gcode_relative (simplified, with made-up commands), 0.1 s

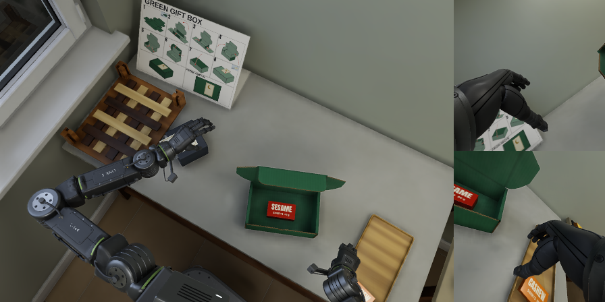R 456 -217 115, 1 1 -100, 100 6 1, 63, tips 12 1 104, 18 77 105, 3 77 105, -10 78 102, -23 78 91. L 496 322 208, 72 -31 -62, -64 7 -77, 80, tips 12 7 104, 18 -85 105, 3 -86 106, -10 -86 102, -23 -85 87. Base. Camera 145 -39 1316, 30 23 -93, 61 -79 0

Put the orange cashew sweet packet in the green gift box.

T1 G91 G1 X-4.4 Y-23.1 Z-0.4 A-0.2 B0.3 C-1.7 S63.4
T2 G91 G1 X-0.1 Y-0.3 Z0.2
